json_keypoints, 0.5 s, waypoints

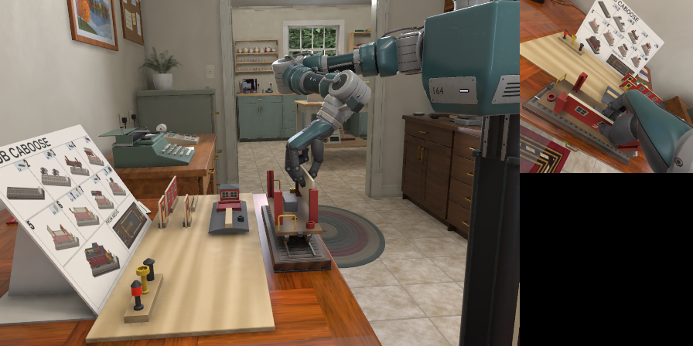R 419 -77 134, 1 4 -100, 97 -22 0, 0, tips 15 38 124, 23 53 125, 5 53 124, -10 43 56, -21 38 54. Base. Camera 764 716 358, -28 -93 -23, -96 29 -3
{"arm": {"points": [418.2, -81.3, 254.2, 409.7, -74.5, 134.3, 429.2, -78.9, 134.3], "thumb": [15.1, 38.4, 123.8], "index": [23.1, 52.6, 125.5], "middle": [4.7, 52.6, 124.3], "ring": [-10.0, 42.6, 56.0], "little": [-20.8, 38.2, 54.1]}, "base": [0.0, 0.0, 0.000]}

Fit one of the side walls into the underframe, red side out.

{"arm": {"points": [419.1, -80.9, 237.6, 409.7, -74.6, 117.7, 429.2, -78.9, 117.6], "thumb": [15.6, 41.4, 122.8], "index": [22.7, 51.2, 125.0], "middle": [4.7, 51.6, 123.8], "ring": [-9.6, 41.3, 56.5], "little": [-20.2, 38.3, 54.5]}, "base": [-0.1, -0.9, 0.001]}
